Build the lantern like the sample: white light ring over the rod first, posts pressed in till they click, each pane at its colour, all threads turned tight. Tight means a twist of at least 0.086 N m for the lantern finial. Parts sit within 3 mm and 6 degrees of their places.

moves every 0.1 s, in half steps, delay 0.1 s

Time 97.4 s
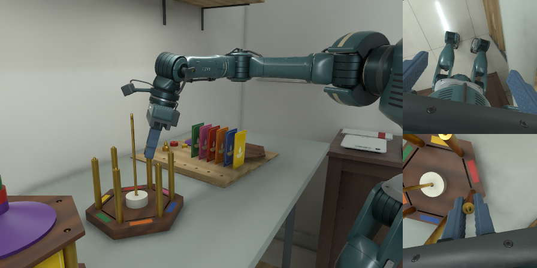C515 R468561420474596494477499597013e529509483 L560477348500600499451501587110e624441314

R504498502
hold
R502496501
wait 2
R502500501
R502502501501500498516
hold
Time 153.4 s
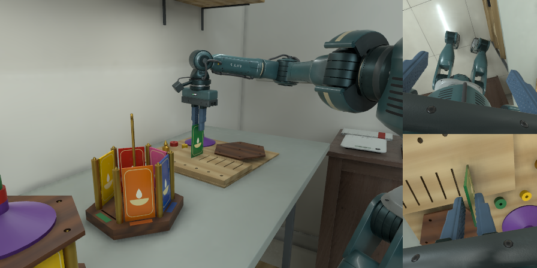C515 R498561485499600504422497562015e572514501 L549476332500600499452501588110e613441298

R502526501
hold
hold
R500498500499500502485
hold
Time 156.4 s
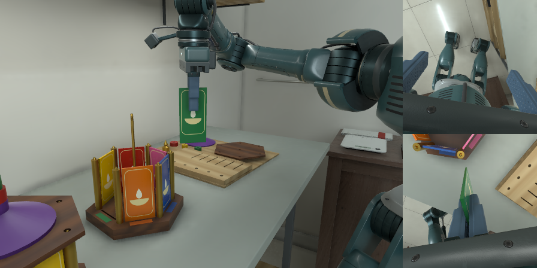C515 R495529407501600504486496599002e522499470 L549477332500600499452501588110e613441298

R446472423499532502500e468452423
R426472440499532502500e477454427
R410476457499532502500e481466429
R400478472499530502500
R397480479499528502500
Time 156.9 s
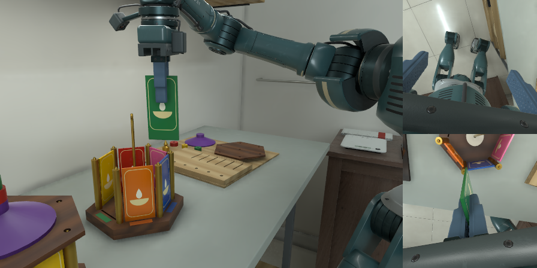C515 R482522388502600504513496599002e513487449 L549477332500600499452501588110e613441298

R401484484501526503500
R408486485501526503500
R419500488500524504500
R429524495500524504500
R438540499499524502500
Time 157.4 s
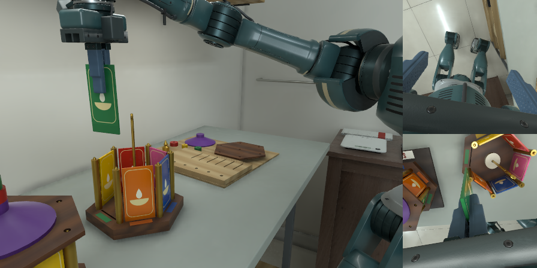C515 R455518382502600503540496592002e510484425 L549477332500600499452501588110e613440298

R461566503500524500500
R485592508500520500500
R499606515500518500500
R508606515498516499500
R512600512498514499500
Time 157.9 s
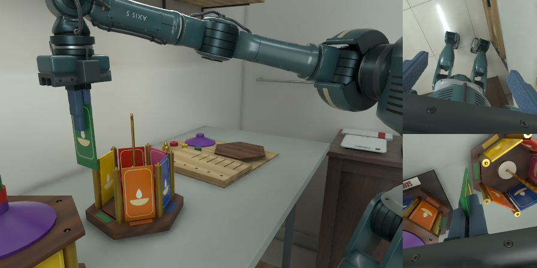C515 R447538383502600503558496581002e508494422 L549476332500600499452501588110e613440298

R512592512498514499500
R508572511500512500500
R505550507500508500500
R505526503
hold
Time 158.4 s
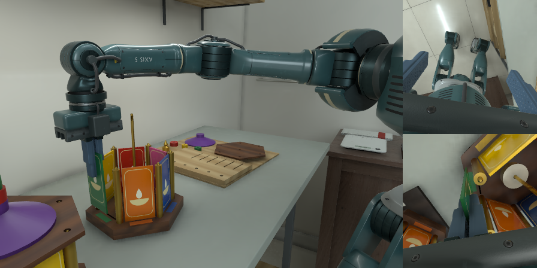C515 R449559385502600502567497574002e507504431 L549477332500600499452501588110e613440298

hold
hold
R508502502497500501500
R515506505495500502500
R515508510496500500500
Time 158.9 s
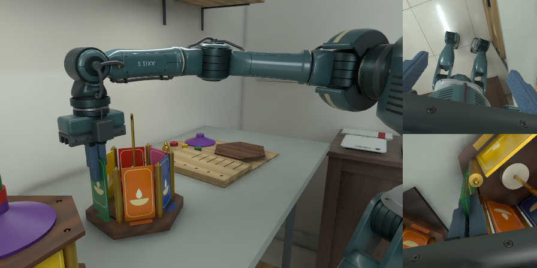C515 R451561386502600501568498574002e507504433 L549477332500600499452501588110e613440298

R514506509496500498500
R508506506
R503506504
R501504503
R503502504
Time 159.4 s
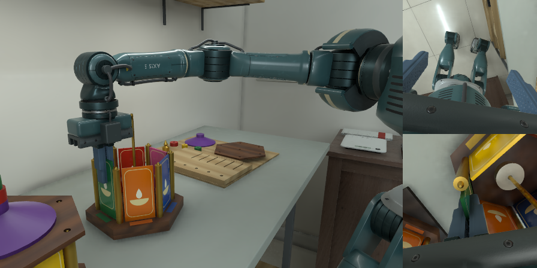C515 R453563388502600499568499574002e508505438 L549477332500600499452501588110e613440298

R505500504
R505500504
R500500500
R497502496502500501500
R497502496504500502500
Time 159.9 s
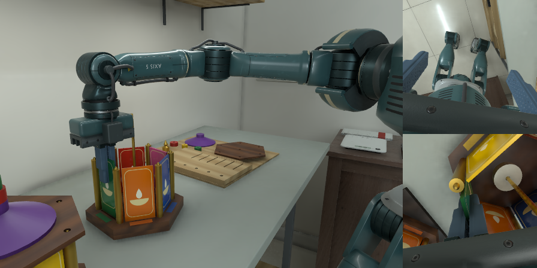C515 R453563388502600499568499574002e508505440 L549476332500600499452501588110e613440298

R498504499503500504500
R498506499
R503508499
R503510499
R503512499499500502500
